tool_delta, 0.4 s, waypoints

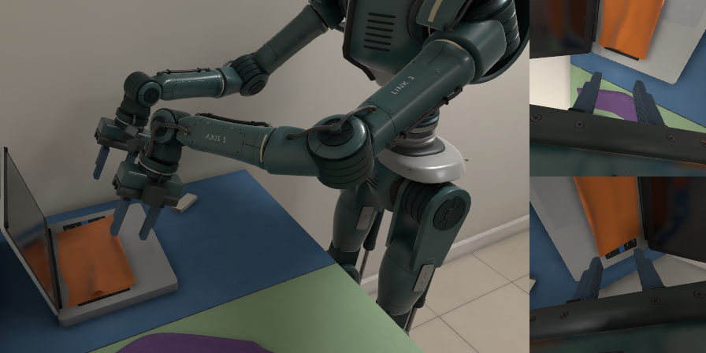R -344 488 862, -42 88 -21, -79 -47 -40, 44. L -246 487 659, -42 88 -22, 79 48 39, 44. Base. Camera 1426, 0 49 87, 100 0 0

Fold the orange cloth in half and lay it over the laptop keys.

done
